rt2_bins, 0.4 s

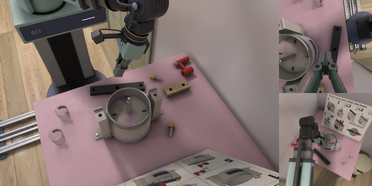R 499 134 970, -4 -35 -93, -99 12 0, 0. Camera 892 12 1479, -49 24 -84, 41 91 3

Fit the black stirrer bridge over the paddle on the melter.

0 109 136 101 128 128 110 149
